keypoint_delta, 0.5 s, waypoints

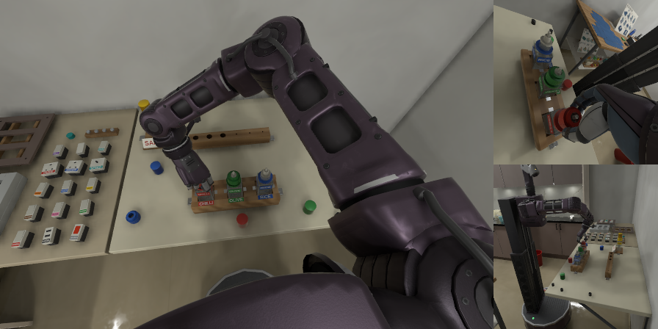R -127 509 277, -15 98 15, 67 21 -72, 32, tips 12 17 105, 20 62 105, 5 61 105, -8 34 55, -18 33 50. Base. Head -19 58. Camera 655, 0 84 54, 100 0 0

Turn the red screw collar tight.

R472500497603504504506497516t502514497i499490498m500494498r500500496l501500497 E501500
